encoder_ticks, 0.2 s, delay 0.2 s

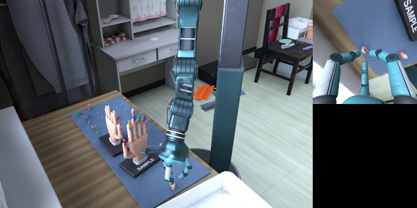R joints -94 47 48 -13 -57 -160, 61 605 68, 0 -1 -100, -22 -98 1, 26, tips 0 -22 152, 19 11 152, -18 11 153. Torso joints 683. Base. Camera -41 1267 783, 19 -82 -53, -98 -20 -4
982,2586,2590,1904,1398,223,26,0,-22,152,19,11,152,-18,11,153,683,0,0,2048

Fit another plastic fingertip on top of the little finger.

983,2584,2587,1903,1406,225,26,0,-21,152,19,11,152,-18,10,152,683,0,0,2048
